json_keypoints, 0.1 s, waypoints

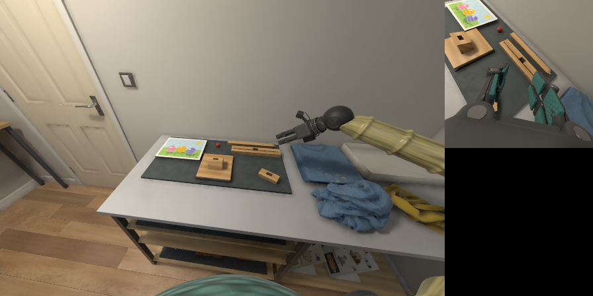R 677 -417 1018, 62 32 -71, 37 -92 -10, 48. Base. Camera 136 -16 1409, 79 -14 -60, -17 -98 0
{"arm": {"points": [601.9, -456.3, 1103.7, 664.2, -385.8, 1021.8, 689.4, -448.9, 1015.1]}, "base": [0.0, 0.0, 0.000]}

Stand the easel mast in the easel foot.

{"arm": {"points": [651.8, -454.9, 1080.5, 701.9, -378.9, 995.1, 736.8, -438.0, 990.7]}, "base": [0.1, 0.0, 0.000]}
